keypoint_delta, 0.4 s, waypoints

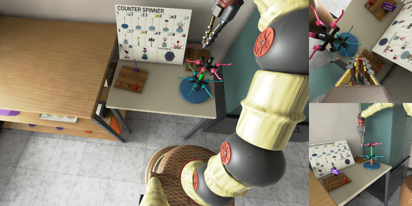R 257 495 562, -17 98 -11, -53 0 84, 12. Base. Camera 731, 0 91 42, 100 0 0

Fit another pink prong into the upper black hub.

R507459408511500501514500471 B500500500
